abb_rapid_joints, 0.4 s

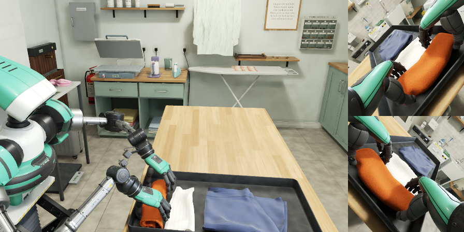R joints 57 33 -46 109 40 -84 35, 543 -72 185, -1 4 -100, 95 30 0, 70, tips 14 4 125, 21 89 125, 4 89 126, -13 89 122, -27 91 109. L joints 77 46 -68 111 53 -71 45, 541 86 187, -1 -4 -100, -95 32 -1, 70, tips 15 -4 125, 21 -90 125, 4 -89 125, -13 -89 121, -27 -88 109. Torso joints 220. Base. Camera 715 -876 879, -11 92 -37, 99 12 0
T_ROB_R: MoveAbsJ [57.4,32.8,-45.6,109.4,40.4,-84.5,35.4], vmax, fine, tool0;
T_ROB_R: g_MoveTo 70.1;
T_ROB_R: Set_thumb [14.5,3.9,124.7];
T_ROB_R: Set_index [21.4,89.1,125.3];
T_ROB_R: Set_middle [3.6,88.8,125.7];
T_ROB_R: Set_ring [-12.7,89.4,121.8];
T_ROB_R: Set_little [-27.0,90.5,108.7];
T_ROB_L: MoveAbsJ [76.6,45.6,-68.3,110.7,53.3,-71.2,45.3], vmax, fine, tool0;
T_ROB_L: g_MoveTo 70.2;
T_ROB_L: Set_thumb [14.6,-4.3,124.7];
T_ROB_L: Set_index [20.6,-89.7,125.2];
T_ROB_L: Set_middle [3.8,-89.3,125.1];
T_ROB_L: Set_ring [-12.8,-89.5,121.4];
T_ROB_L: Set_little [-27.0,-88.2,109.4];
Set_torso [219.8];
Set_base [0.0,0.0,0.0];

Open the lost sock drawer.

T_ROB_R: MoveAbsJ [57.3,33.1,-45.5,110.1,40.0,-84.3,35.6], vmax, fine, tool0;
T_ROB_R: g_MoveTo 69.6;
T_ROB_R: Set_thumb [14.6,4.0,124.7];
T_ROB_R: Set_index [21.0,88.4,125.9];
T_ROB_R: Set_middle [3.7,88.5,125.8];
T_ROB_R: Set_ring [-12.8,89.1,122.0];
T_ROB_R: Set_little [-27.1,91.9,108.6];
T_ROB_L: MoveAbsJ [76.6,45.9,-68.2,111.3,52.7,-71.1,45.5], vmax, fine, tool0;
T_ROB_L: g_MoveTo 70.0;
T_ROB_L: Set_thumb [14.7,-4.4,124.8];
T_ROB_L: Set_index [20.5,-89.5,125.6];
T_ROB_L: Set_middle [3.8,-88.9,125.4];
T_ROB_L: Set_ring [-12.7,-89.6,121.3];
T_ROB_L: Set_little [-27.8,-91.8,108.0];
Set_base [0.0,-0.2,0.0];
